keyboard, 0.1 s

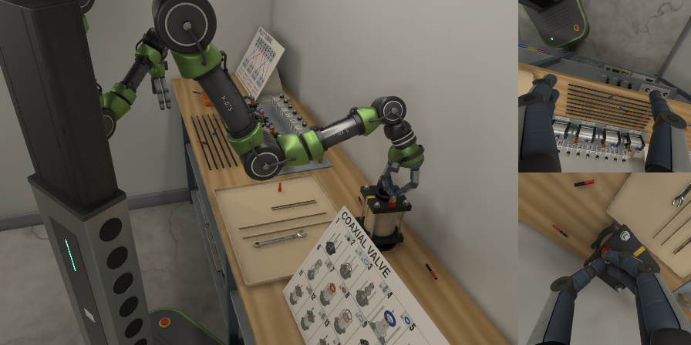R 385 704 980, -2 100 1, -86 -3 51, 1, tips 0 -7 146, 12 10 147, -12 11 148. L -361 657 1492, 0 100 0, -44 0 90, 126, tips 0 75 145, 12 -74 147, -12 -74 147. Base. Camera 1780, 0 55 83, 100 -1 0

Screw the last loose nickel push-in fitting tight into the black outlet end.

R> a1 f3 e10 index 0 -4 -1
